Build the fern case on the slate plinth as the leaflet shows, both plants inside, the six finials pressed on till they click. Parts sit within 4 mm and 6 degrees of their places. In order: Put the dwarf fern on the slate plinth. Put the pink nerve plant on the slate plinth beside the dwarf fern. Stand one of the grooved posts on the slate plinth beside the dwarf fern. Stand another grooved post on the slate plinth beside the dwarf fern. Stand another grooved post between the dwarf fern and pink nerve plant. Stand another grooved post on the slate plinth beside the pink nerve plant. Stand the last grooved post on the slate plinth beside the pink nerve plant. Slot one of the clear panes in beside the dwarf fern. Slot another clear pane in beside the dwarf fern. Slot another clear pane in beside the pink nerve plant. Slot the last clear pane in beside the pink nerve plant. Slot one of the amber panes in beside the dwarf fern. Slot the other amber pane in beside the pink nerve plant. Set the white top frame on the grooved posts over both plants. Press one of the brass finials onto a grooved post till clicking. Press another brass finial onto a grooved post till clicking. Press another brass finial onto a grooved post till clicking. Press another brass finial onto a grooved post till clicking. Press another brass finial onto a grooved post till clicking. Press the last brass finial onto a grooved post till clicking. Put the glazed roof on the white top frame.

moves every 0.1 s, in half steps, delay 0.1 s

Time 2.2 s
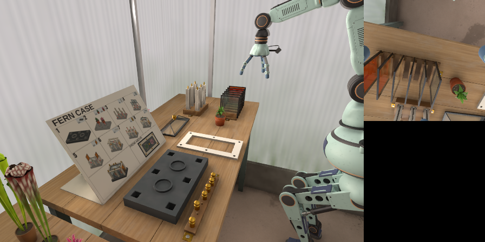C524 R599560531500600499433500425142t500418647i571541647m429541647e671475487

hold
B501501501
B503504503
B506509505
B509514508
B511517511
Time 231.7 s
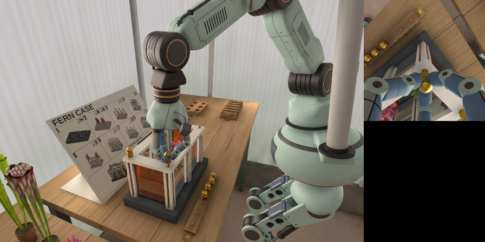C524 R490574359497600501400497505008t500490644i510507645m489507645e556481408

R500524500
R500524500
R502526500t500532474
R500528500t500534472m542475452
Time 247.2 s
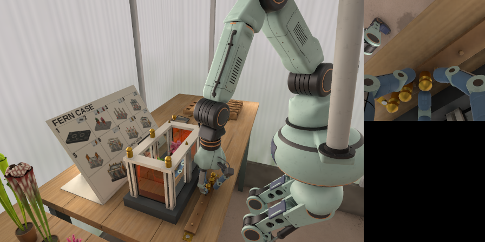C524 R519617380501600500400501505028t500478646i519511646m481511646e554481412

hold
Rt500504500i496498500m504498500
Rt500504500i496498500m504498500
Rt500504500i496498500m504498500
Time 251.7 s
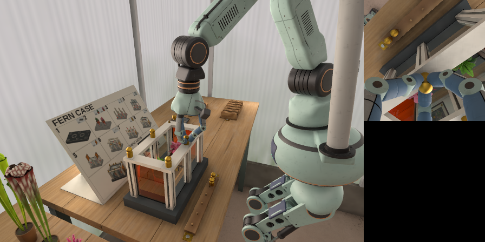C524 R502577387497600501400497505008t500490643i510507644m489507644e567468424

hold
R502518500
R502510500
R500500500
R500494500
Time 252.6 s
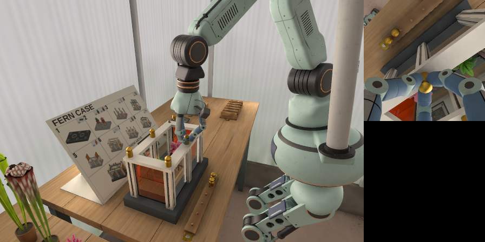C524 R502577387498600501400498505008t500490644i511506644m489507645e567468424

R500498500
R500500500t500527480i465480467m535479467
R500502500t500510495i486492492m514492492
Rt500499500i501500500m499500500
Rt500497500i502502500m498502500
Rt500496500i503502500m497502500
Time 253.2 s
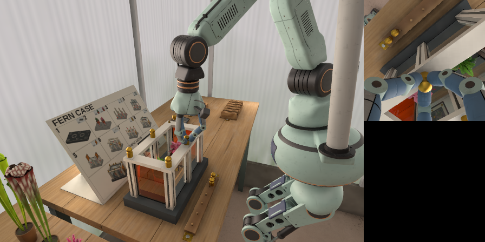C524 R502577387498600501400498505011t500488645i512506645m487507645e567468424

Rt500493500i505503500m496503500
Rt500493502i506504501m495503501
Ri504503501m496502501
hold
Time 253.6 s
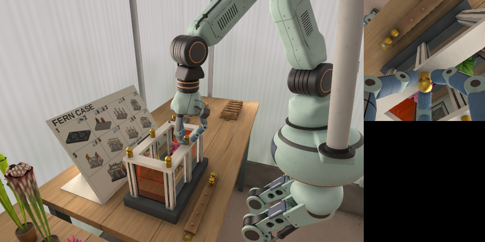C524 R502577387498600501400498505023t500481645i517509646m483510646e567468424

hold
R500484500
R504468500
R520460500500496500500
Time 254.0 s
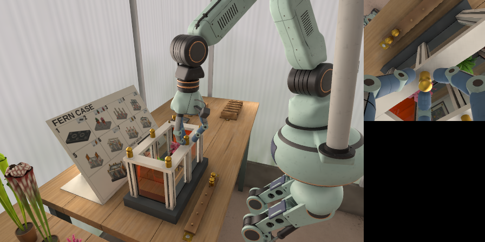C524 R502576387498600501400498505027t500479647i518511646m481511646e567468424

R540464499498490498500
R558502499498486496500
R566546500500484496500
R562570497500484498500
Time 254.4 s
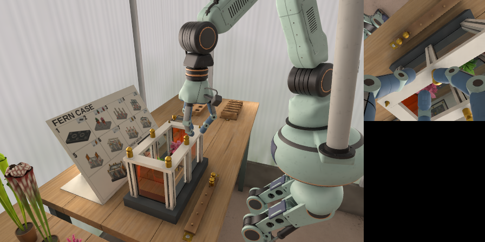C524 R510570387499600500400499499027t500479647i518511646m481511646e574463427

R552578499498488498500
R538588499498492498500
R522592500500494498500
R510594501
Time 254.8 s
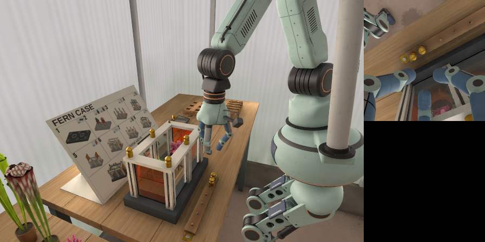C524 R522588387500600500401500490027t500479647i518511646m481511646e572465425

R504588500
R502568500
R500542500
R500520500
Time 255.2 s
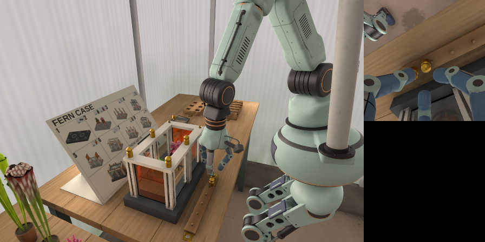C524 R523606387501600500401501488027t500479647i518511646m481511646e562472419

R500508500
hold
hold
R498514500
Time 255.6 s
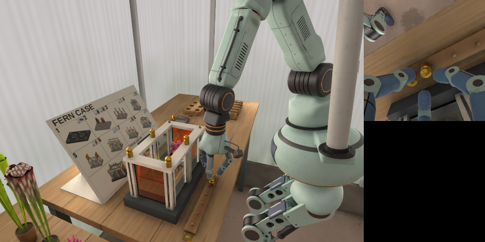C524 R523609387501600500401501488027t500479647i518511646m481511646e560474418

R498530500
R498536500
R500534500
R500522500
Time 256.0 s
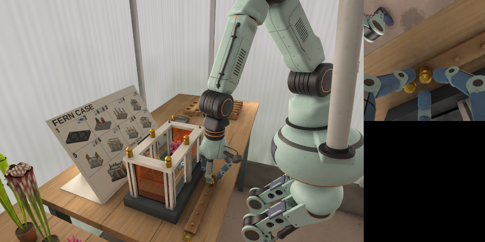C524 R523614387501600500401501488027t500479647i518511646m481511646e557477416

R500506500
hold
Rt500505500i497498500m504498500
hold
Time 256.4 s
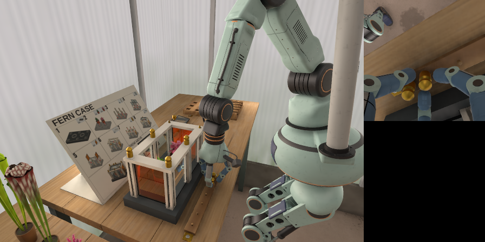C524 R523617387500600500401501488027t500479647i518511646m481511646e556479415

Rt500505500i497498500m504498500
Rt500505500i496498500m504498500
Rt500505500i497498500m504498500
Rt500505500i496498500m504497500
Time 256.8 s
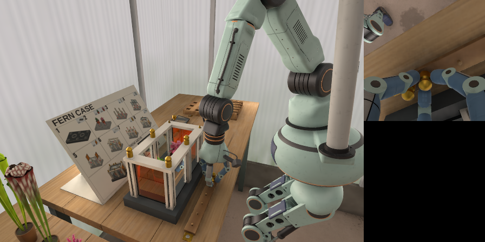C524 R523617387500600500401500488016t500485647i515509646m486509647e556479415

Rt500501500i500499500m500499500
Rt500516491i480488487m520488487
Rt500530478i465479468m536479467
Rt500537468i458476453m542476452
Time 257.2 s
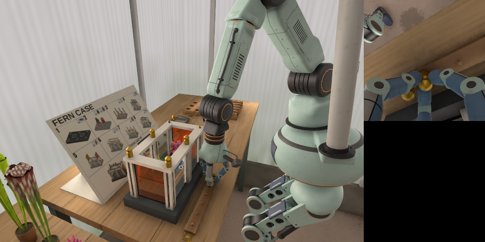C524 R523617387500600500401500488011t500488646i512507646m488507646e556478415

R500498500t500536469i458476453m541476453
R500490500m541476453
R500482500t500534471
R500478500
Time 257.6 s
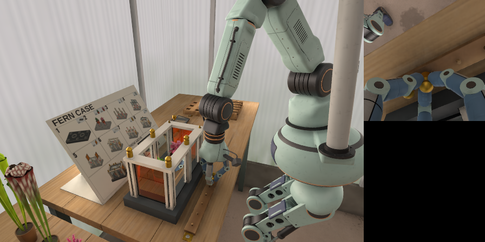C524 R523615387500600500401500488008t500491644i511507645m489507645e556478416

R500478500
R500486500
hold
hold
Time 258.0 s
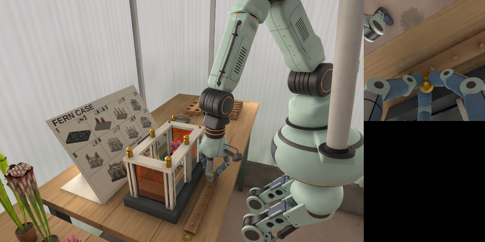C524 R523612387500600500401500488008t500490644i511507645m489507645e558476417

R500482500
R500458500
R500430500
R496408504
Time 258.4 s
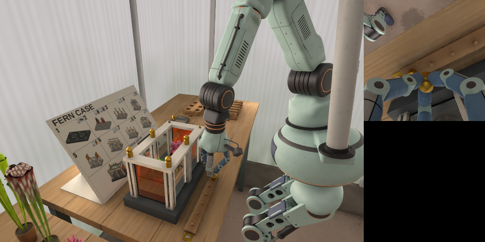C524 R523605387500600500401500488008t500490644i511507645m489507645e561473418

R489400511
R482402521500502498500
R469408533500504500500
R458420547500506500500
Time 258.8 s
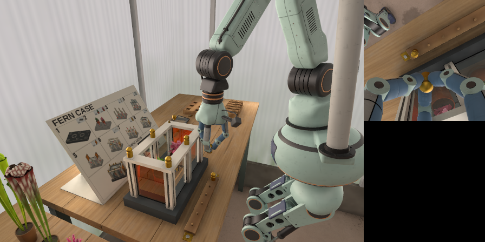C524 R520584390501600500401500489008t500490644i511507645m489507645e573464426

R447432560500508500500
R442450567502508500500
R435462573502510500500
R431470576502510500500
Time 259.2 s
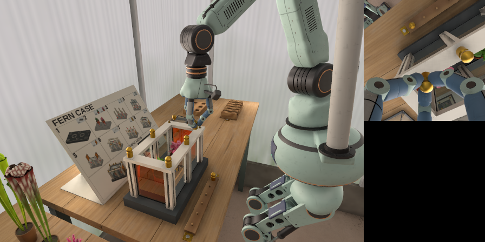C524 R508570403500600499400500495008t500490644i511507645m489507645e576462433

R431472578500510500500
R431476578500510500500
R438492571502508502500
R446510562502508502500
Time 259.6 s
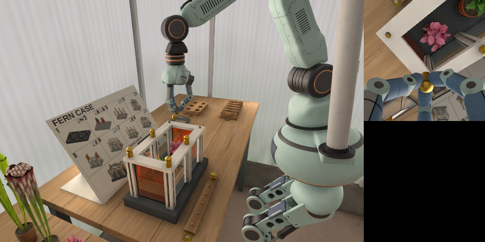C524 R492564420501600499400501502008t500490644i511507645m489507645e570465437

R467524535
R487534513
R500524502
hold
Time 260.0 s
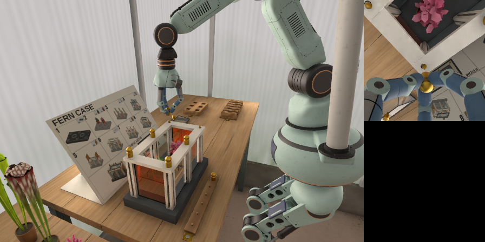C524 R486570426500600499400500505008t500490644i511507645m489507645e564469438

hold
hold
R500512498502500500500
R502522500
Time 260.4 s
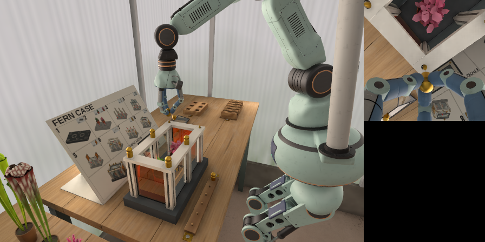C524 R486570426500600500400500505008t500490644i511507645m489507645e564469438

R500524500t500534472i459475453m542477453
R500522500
R500524500
R500526500
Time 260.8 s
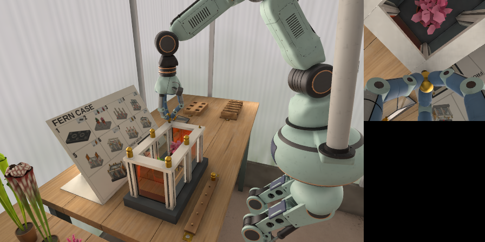C524 R487576426500600500400500505008t500491644i512507645m490507645e562470438

R500524500
R502528500
Rt500534471i458476454m540475454
R500526500
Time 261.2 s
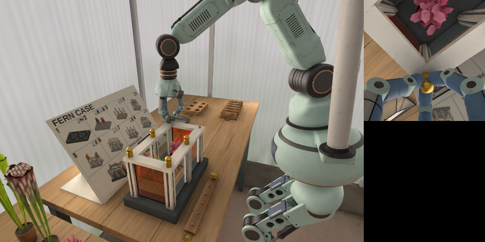C524 R487577426499600500400499505008t500491644i512507644m490508644e561471438

hold
hold
R500518500
R500510500
R500502500
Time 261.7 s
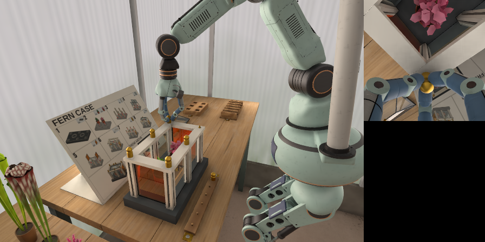C524 R487577426499600500400499505008t500491644i512507644m490507644e561471438

R500494500
R500494500
hold
hold
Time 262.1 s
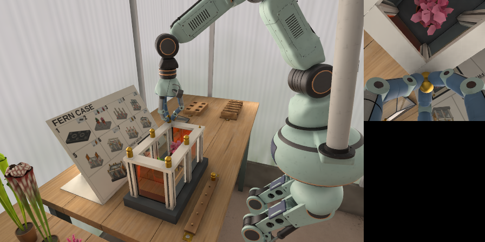C524 R487577426500600500400500505008t500491644i512507644m490507644e561470438

R500498500
R500500500t500528480i465479469m534480468
R500502500t500510494i486492492m514492492
Rt500499500i501500500m499500500
Rt500497500i502501500m498501500
Rt500496500i503502500m497502500
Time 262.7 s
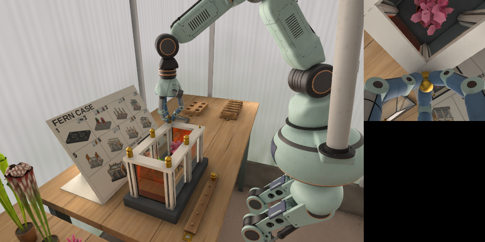C524 R487577426500600500400500505011t500489645i513508645m488507645e561471438

Rt500493500i505503500m495503500
Rt500491501i506504501m494503501
Rt500494501i503502501
Rt500497501m498501501
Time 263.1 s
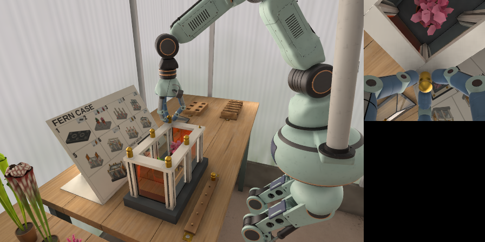C524 R487577426500600500400500505026t500480645i519511646m483511646e561471438

Rt500499501
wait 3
R500498500
R500498500498500498500t500505500i497498500m503498500
hold
Rt500505500i497498500m504497500
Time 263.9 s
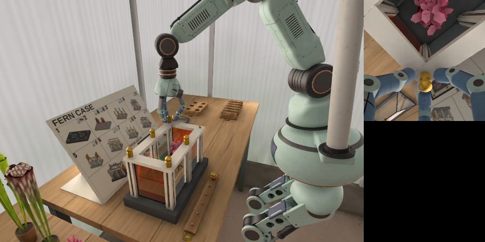C524 R487577426500600500400500505027t500479647i518511646m482511646e561471438

R500500500t500505500i497498500m504497500
Rt500505500i497498500m504498500
Rt500505500i497498500m504498500
Rt500504500i496498500m504498500
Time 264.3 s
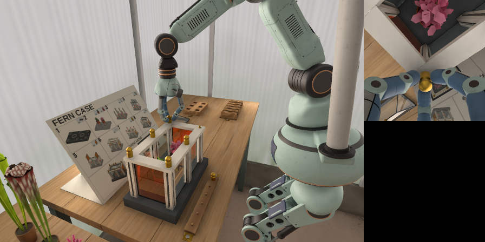C524 R487577426501600500400501505016t500486647i515509646m486508646e561471438

Rt500501499i499499499m501499499
Rt500516490i480488487m520488486
Rt500530478i465480468m536479467
Rt500537469i458476453m542475452
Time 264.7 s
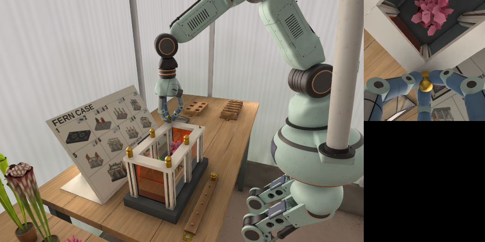C524 R487577426501600500400501505010t500489646i513507646m489507646e561471438

Ri458476453m542476452
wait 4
R502496500
hold
hold
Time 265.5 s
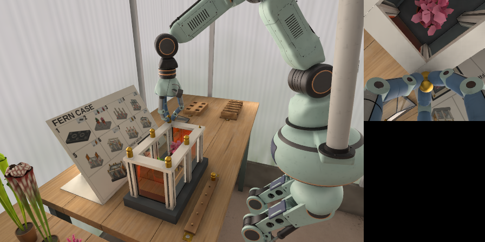C524 R487577426501600500400501505008t500490645i512507645m490506645e561471438

hold
R500506500
R500514500
R500518500
R502524500
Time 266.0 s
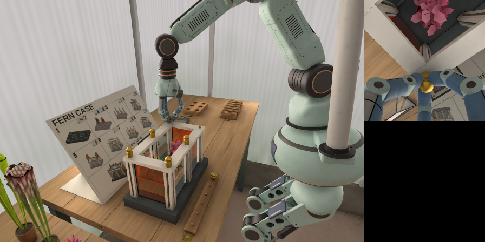C524 R487577426500600500400500505008t500490644i512507645m490507645e561471438

R502524500
R500524500
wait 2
R502516500
R502508500
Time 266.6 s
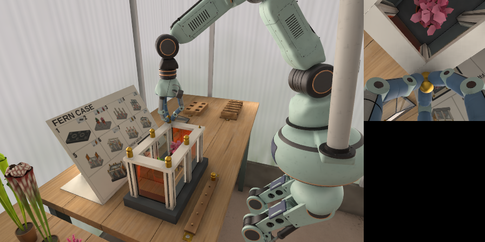C524 R487577426500600499400500505008t500491644i512507644m490507644e561471438

R500500500
R500492500
Rt500534473i460477458m540477457
Rt500529478i464479466m536479465
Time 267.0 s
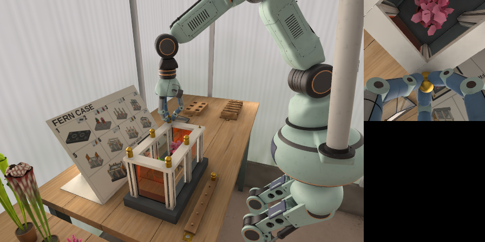C524 R487577427500600500400500505008t500490644i512507645m490506645e561471438

R500496500t500531476i462478463m537478462
Rt500534472i459477457m540476456
Rt500535470i458476454m541476453
hold
R500500500
R500502500t500528479i465480468m534480467
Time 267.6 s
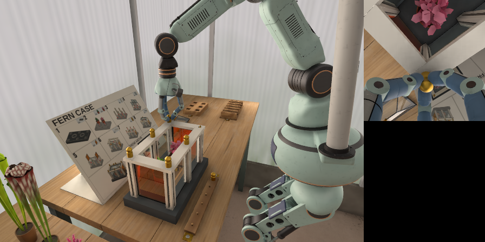C524 R487576426500600500400501505008t500490644i512507645m490506645e561471438

Rt500511494i486492492m514492492
R502500500t500499500i501500500m499500500
Rt500497500i502501500m498501500
Rt500496500i503502500m497502500
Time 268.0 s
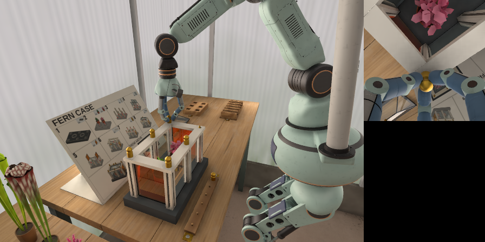C524 R487577426501600500400501505012t500488645i514508646m488507646e561471438

Rt500492500i505503500m494503500
Rt500491501i506504501m493504501
Rt500494501i503502501m495502501
Rm498501501
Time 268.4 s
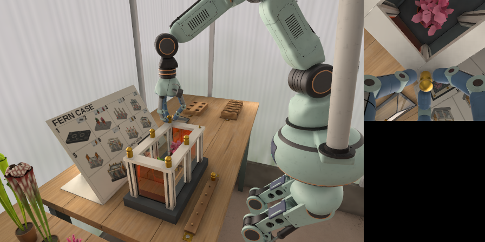C524 R487577426501600499400501505027t500479646i519511646m482511646e561471438

hold
hold
hold
Rt500500501
R500502500
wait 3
R500482500
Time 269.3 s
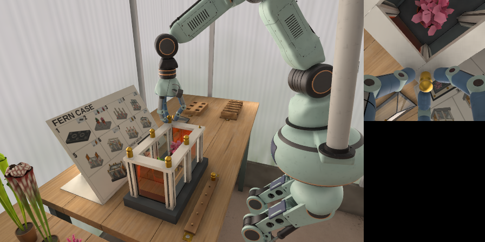C524 R487577426501600499400501505028t500478647i519511646m481511647e561471438

R502464496
R522456482
R541460461
R559480445
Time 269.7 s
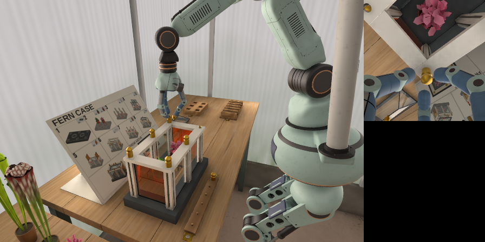C524 R489571425501600499400501505028t500478647i519511646m481511647e565468438

R572502436
R574512432
R576514432500502500500
R576522432
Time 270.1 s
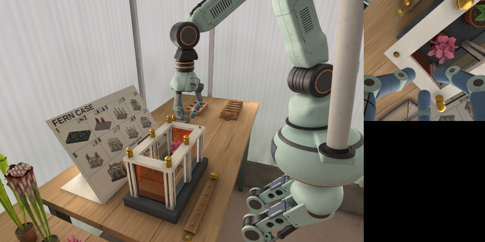C524 R503569412500600500400500505028t500478647i519511646m481511647e575463435

R572534436
R561552445
R550568454
R535584469
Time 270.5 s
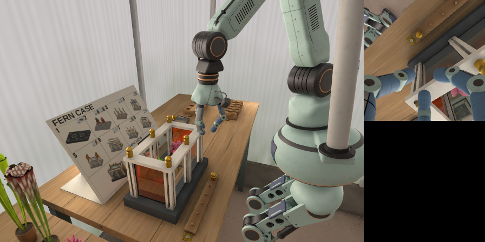C524 R519577398500600501400500506028t500478647i519511646m481511647e579461432

R522594482
R511598491
R504592496
R502574500
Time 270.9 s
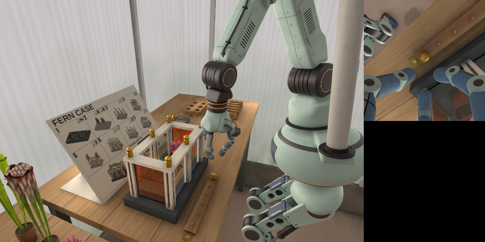C524 R525597394500600501400500506028t500478647i519511646m481511647e569466425

R500548500
R500524500
R500508500
hold
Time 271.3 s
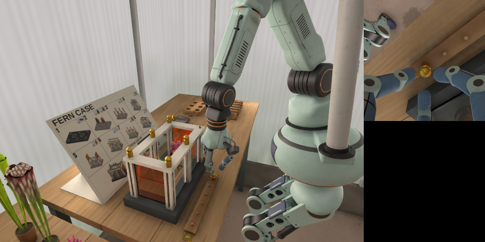C524 R525609394501600500400500506028t500478647i519511646m481511647e562472421

hold
R498514502
R498530502500498500500
R500536500
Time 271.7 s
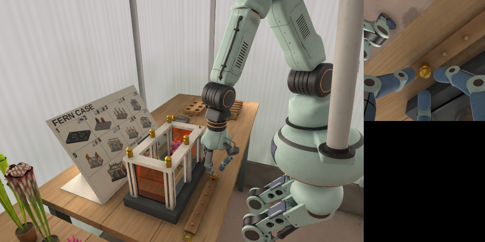C524 R525610394500600500400500506028t500478647i519511646m481511647e561473421

R500534500
R500522500
hold
hold
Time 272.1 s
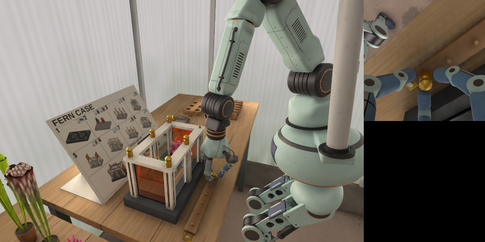C524 R525617394500600500400500505028t500478647i519511646m481511647e556477419

Rt500506500i496498500m504498500
hold
Rt500506500i496498500m504497500
Rt500506500i496498500m505497500
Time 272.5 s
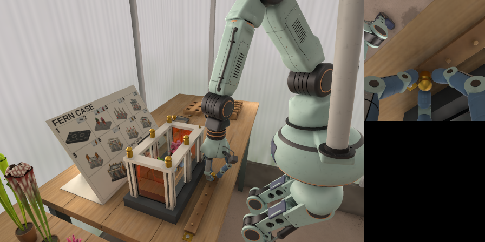C524 R525617394500600500400500505019t500484647i516509646m484509647e556477419

Rt500506500i496498500
Ri496497500m505498500
Rt500508496i491494495m510494495
Rt500523485i473484479m528484478
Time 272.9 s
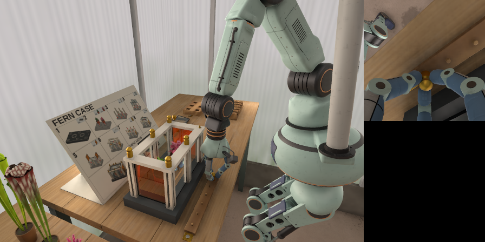C524 R525617394500600500400500505013t500488648i514508647m487508648e556477419

R500498500t500533474i461478462m539477461
R500490500t500531477i464479466m537479465
R500482500t500531475i462478462m538478461
R500478500t500533473i460477458m540476456
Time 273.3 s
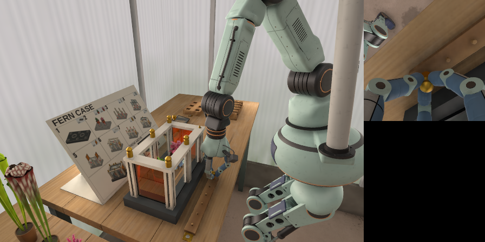C524 R525615394500600500400500505008t500491645i512507645m489507646e557476419

R500478500i460476457m541476455
Rt500534472i459476455m542476453
R500496500t500534471i459476454m542476452
hold
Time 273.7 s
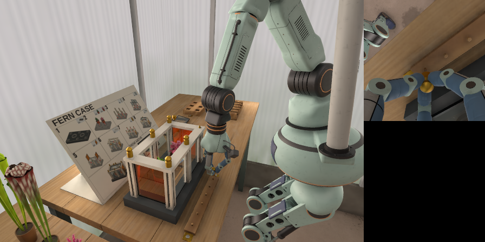C524 R525612394500600500400500505008t500491645i512507645m489507646e559474420

hold
R500482500t500535471i458475453m543475450
R500462500
R500438500
